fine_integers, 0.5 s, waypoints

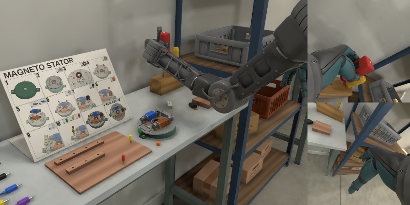R 384 -29 109, 0 0 -100, 100 1 0, 96, tips 15 -12 123, 21 106 124, 4 106 125, -13 107 122. L 749 387 231, 58 -81 -9, -80 -59 10, 34, tips 0 -23 122, 21 -71 126, 4 -73 127, -14 -76 122. Base. Camera -503 779 529, 88 -25 -41, -27 -96 1
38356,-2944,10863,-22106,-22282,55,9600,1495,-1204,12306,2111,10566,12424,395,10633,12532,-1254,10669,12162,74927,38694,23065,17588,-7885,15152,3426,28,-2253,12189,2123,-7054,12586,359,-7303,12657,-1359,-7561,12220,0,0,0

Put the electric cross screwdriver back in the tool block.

38411,-2908,10853,-22219,-22211,1,9600,1493,-1201,12307,2112,10562,12425,394,10631,12533,-1255,10666,12164,74955,38752,20754,17581,-7845,15103,1919,1650,-6681,10343,2040,-4597,11775,386,-5877,12235,-1315,-6894,12057,-5,4,2
